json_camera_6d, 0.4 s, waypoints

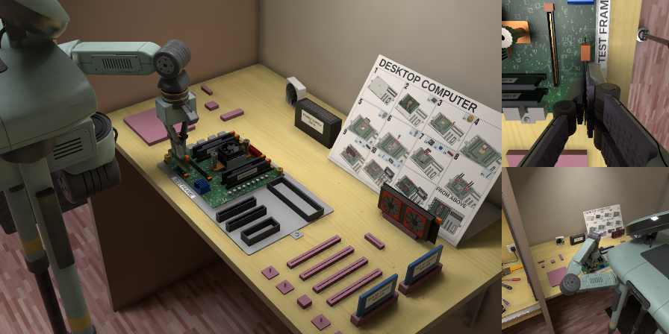R -176 -45 1441, 0 80 59, -81 35 -47, 0. Base. Camera 1761, 0 -80 -60
{"arm": {"position": [-0.176, -0.045, 1.441], "rotation": [0.586, 0.481, -0.652, -0.810, 0.348, -0.471], "gripper": 0.000}, "base": [0.000, 0.000, 0.000]}

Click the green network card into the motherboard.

{"arm": {"position": [-0.177, -0.040, 1.446], "rotation": [0.587, 0.484, -0.649, -0.810, 0.348, -0.472], "gripper": 0.000}, "base": [-0.001, 0.000, 0.000]}
